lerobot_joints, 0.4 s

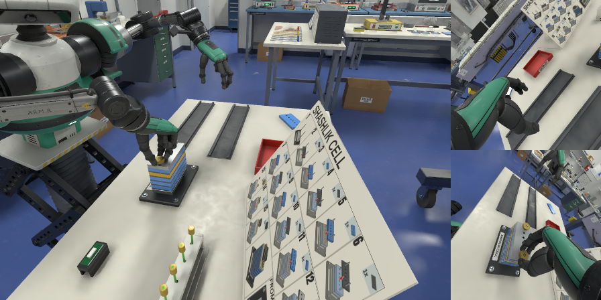R joints 121 53 -110 116 117 -49 -29, 427 -66 120, 1 -1 -100, 14 99 -1, 15, tips 16 32 124, 23 62 125, 5 62 125, -10 43 56, -22 41 51. L joints 71 102 -47 131 91 -63 24, 413 322 184, 1 -1 -100, -98 20 -1, 77, tips 15 -1 124, 24 -93 126, 6 -93 125, -10 -40 66, -21 -39 60. Torso joints 230. Base. Camera 777 -516 496, -30 78 -54, 93 36 0
{"right_j1.pos": 120.5, "right_j2.pos": 53.1, "right_j3.pos": -110.1, "right_j4.pos": 116.2, "right_j5.pos": 117.4, "right_j6.pos": -48.9, "right_j7.pos": -29.1, "right_grip.pos": 16, "right_thumb_x.pos": 15.9, "right_thumb_y.pos": 32.0, "right_thumb_z.pos": 123.8, "right_index_x.pos": 23.5, "right_index_y.pos": 61.7, "right_index_z.pos": 125.0, "right_middle_x.pos": 5.2, "right_middle_y.pos": 62.4, "right_middle_z.pos": 125.1, "right_ring_x.pos": -10.5, "right_ring_y.pos": 43.1, "right_ring_z.pos": 55.8, "right_little_x.pos": -21.9, "right_little_y.pos": 41.4, "right_little_z.pos": 50.6, "left_j1.pos": 70.7, "left_j2.pos": 101.8, "left_j3.pos": -46.9, "left_j4.pos": 131.5, "left_j5.pos": 91.1, "left_j6.pos": -63.3, "left_j7.pos": 23.5, "left_grip.pos": 80, "left_thumb_x.pos": 15.2, "left_thumb_y.pos": -1.0, "left_thumb_z.pos": 124.2, "left_index_x.pos": 23.8, "left_index_y.pos": -93.0, "left_index_z.pos": 125.6, "left_middle_x.pos": 5.8, "left_middle_y.pos": -92.6, "left_middle_z.pos": 125.3, "left_ring_x.pos": -9.8, "left_ring_y.pos": -39.8, "left_ring_z.pos": 66.3, "left_little_x.pos": -21.5, "left_little_y.pos": -39.3, "left_little_z.pos": 59.9, "t1.pos": 229.5, "forward.pos": 0.0, "left.pos": 0.0, "turn_left.pos": 0.0}

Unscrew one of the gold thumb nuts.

{"right_j1.pos": 109.7, "right_j2.pos": 39.6, "right_j3.pos": -99.9, "right_j4.pos": 94.6, "right_j5.pos": 134.9, "right_j6.pos": -78.8, "right_j7.pos": -80.2, "right_grip.pos": 0, "right_thumb_x.pos": 17.6, "right_thumb_y.pos": 60.1, "right_thumb_z.pos": 112.1, "right_index_x.pos": 21.3, "right_index_y.pos": 47.9, "right_index_z.pos": 120.1, "right_middle_x.pos": 5.9, "right_middle_y.pos": 47.9, "right_middle_z.pos": 118.1, "right_ring_x.pos": -10.7, "right_ring_y.pos": 43.4, "right_ring_z.pos": 55.6, "right_little_x.pos": -21.5, "right_little_y.pos": 41.4, "right_little_z.pos": 50.6, "left_j1.pos": 70.7, "left_j2.pos": 101.7, "left_j3.pos": -46.8, "left_j4.pos": 131.4, "left_j5.pos": 91.1, "left_j6.pos": -63.4, "left_j7.pos": 23.5, "left_grip.pos": 80, "left_thumb_x.pos": 15.3, "left_thumb_y.pos": -0.9, "left_thumb_z.pos": 124.2, "left_index_x.pos": 23.8, "left_index_y.pos": -93.0, "left_index_z.pos": 125.6, "left_middle_x.pos": 5.8, "left_middle_y.pos": -92.4, "left_middle_z.pos": 125.3, "left_ring_x.pos": -9.8, "left_ring_y.pos": -39.7, "left_ring_z.pos": 66.3, "left_little_x.pos": -21.3, "left_little_y.pos": -39.3, "left_little_z.pos": 59.9, "t1.pos": 229.0, "forward.pos": 0.0, "left.pos": 0.0, "turn_left.pos": 0.0}
